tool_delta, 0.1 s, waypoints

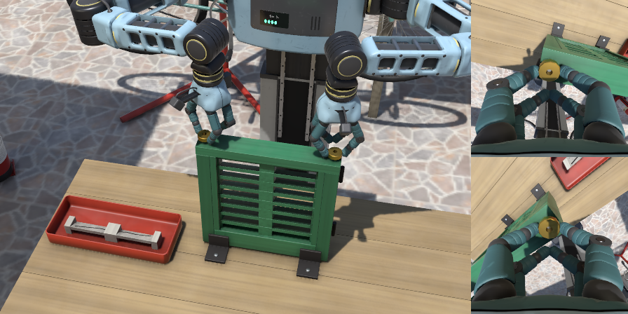R -64 886 1001, 0 100 0, -64 0 77, 23, tips 18 -20 131, 19 20 131, -19 6 127, -19 -6 127. L 188 885 950, 0 100 0, -100 0 -1, 24, tips 19 20 131, 19 -20 131, -19 -6 126, -19 6 127. Base. Camera 1987, -1 69 72, 100 2 0

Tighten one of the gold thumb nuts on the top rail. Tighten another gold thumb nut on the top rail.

R504489500500500577486t500515494i500475489m500490495r500509495 L504488500500500576486t500485494i500523490m500508496r500492496 B501500500
